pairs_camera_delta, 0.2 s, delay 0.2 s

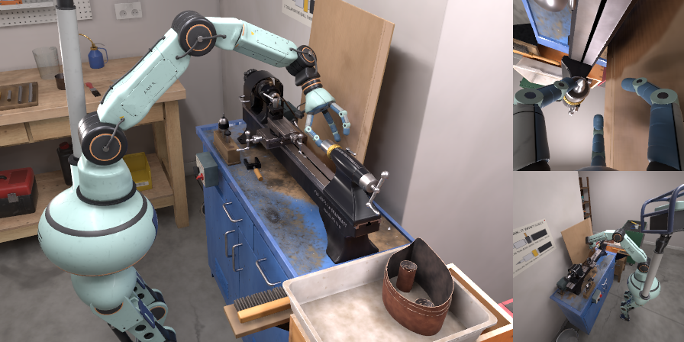R 229 -101 1392, 38 92 -11, 91 -36 19, 77, tips 0 -48 146, 40 24 146, -39 23 147. Base. Camera 1755, 0 -85 -52

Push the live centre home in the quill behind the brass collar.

position x=+9 y=+11 z=-18 rotation rx=-0.1 ry=-0.1 rz=-0.1 grip=-2 thumb thumb_x=+0 thumb_y=+3 thumb_z=+0 index index_x=+1 index_y=+0 index_z=-1 middle middle_x=+0 middle_y=+0 middle_z=+0 | base forward=+0 left=+1 turn_left=+0.1
